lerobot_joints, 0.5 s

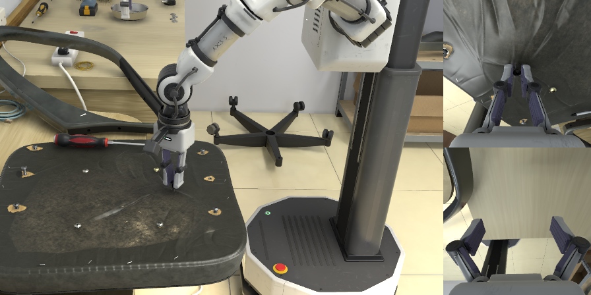R joints 127 0 67 0 -60 0, 680 -248 239, 0 0 -100, 0 -100 0, 96. L joints 132 43 92 -44 -40 62, 521 520 108, 0 0 -100, 87 -50 0, 12. Torso joints 599. Camera 516 1561 767, -8 -87 -49, -100 6 5
{"right_j1.pos": 126.7, "right_j2.pos": 0.0, "right_j3.pos": 66.7, "right_j4.pos": -0.1, "right_j5.pos": -59.8, "right_j6.pos": 0.1, "right_grip.pos": 100, "left_j1.pos": 131.9, "left_j2.pos": 42.9, "left_j3.pos": 91.8, "left_j4.pos": -44.4, "left_j5.pos": -40.2, "left_j6.pos": 61.9, "left_grip.pos": 12, "t1.pos": 598.6}

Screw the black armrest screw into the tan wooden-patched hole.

{"right_j1.pos": 126.7, "right_j2.pos": 0.1, "right_j3.pos": 66.8, "right_j4.pos": -0.1, "right_j5.pos": -59.8, "right_j6.pos": 0.1, "right_grip.pos": 100, "left_j1.pos": 135.6, "left_j2.pos": 43.5, "left_j3.pos": 94.3, "left_j4.pos": -47.1, "left_j5.pos": -42.0, "left_j6.pos": 69.7, "left_grip.pos": 8, "t1.pos": 598.6}
